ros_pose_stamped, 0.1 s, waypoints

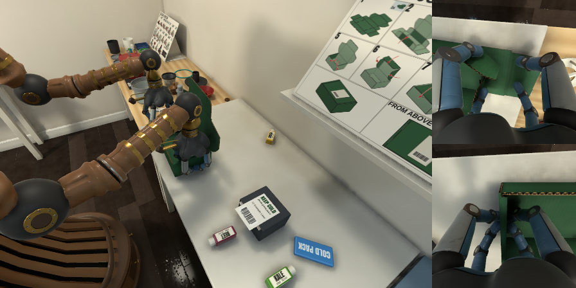R 657 -108 21, 0 0 -100, 72 70 0, 11, tips 0 -17 171, 14 2 169, 3 14 169, -14 -4 168. L 634 184 41, 0 -13 -99, -77 63 -8, 105, tips 0 47 179, 74 3 179, -1 -77 179, -48 0 179. Base. Camera 478 -599 651, 36 62 -70, 88 -47 3
right_pose: {position: {x: 0.6574, y: -0.1077, z: 0.0208}, orientation: {x: 0.389, y: 0.921, z: 0.000, w: 0.001}}
right_gripper: {position: 0.0108}
right_thumb: {thumb_x: 0.0000, thumb_y: -0.0167, thumb_z: 0.1713}
right_index: {index_x: 0.0144, index_y: 0.0024, index_z: 0.1694}
right_middle: {middle_x: 0.0032, middle_y: 0.0137, middle_z: 0.1690}
right_ring: {ring_x: -0.0141, ring_y: -0.0037, ring_z: 0.1677}
left_pose: {position: {x: 0.6340, y: 0.1840, z: 0.0411}, orientation: {x: 0.427, y: -0.902, z: 0.057, w: 0.027}}
left_gripper: {position: 0.1045}
left_thumb: {thumb_x: 0.0000, thumb_y: 0.0475, thumb_z: 0.1788}
left_index: {index_x: 0.0740, index_y: 0.0034, index_z: 0.1793}
left_middle: {middle_x: -0.0010, middle_y: -0.0767, middle_z: 0.1788}
left_ring: {ring_x: -0.0476, ring_y: -0.0001, ring_z: 0.1789}
base: {forward: 0.0000, left: 0.0000, turn_left: 0.000}

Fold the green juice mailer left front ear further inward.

right_pose: {position: {x: 0.6558, y: -0.1062, z: 0.0132}, orientation: {x: 0.389, y: 0.921, z: -0.005, w: 0.001}}
right_gripper: {position: 0.0000}
right_thumb: {thumb_x: 0.0000, thumb_y: -0.0123, thumb_z: 0.1692}
right_index: {index_x: 0.0059, index_y: 0.0004, index_z: 0.1647}
right_middle: {middle_x: 0.0000, middle_y: 0.0049, middle_z: 0.1639}
right_ring: {ring_x: -0.0094, ring_y: 0.0001, ring_z: 0.1659}
left_pose: {position: {x: 0.6400, y: 0.1257, z: 0.0424}, orientation: {x: 0.417, y: -0.905, z: 0.080, w: 0.030}}
left_gripper: {position: 0.1048}
left_thumb: {thumb_x: 0.0000, thumb_y: 0.0474, thumb_z: 0.1788}
left_index: {index_x: 0.0835, index_y: -0.0052, index_z: 0.1786}
left_middle: {middle_x: 0.0026, middle_y: -0.0786, middle_z: 0.1788}
left_ring: {ring_x: -0.0474, ring_y: -0.0001, ring_z: 0.1789}
base: {forward: 0.0001, left: -0.0001, turn_left: 0.000}
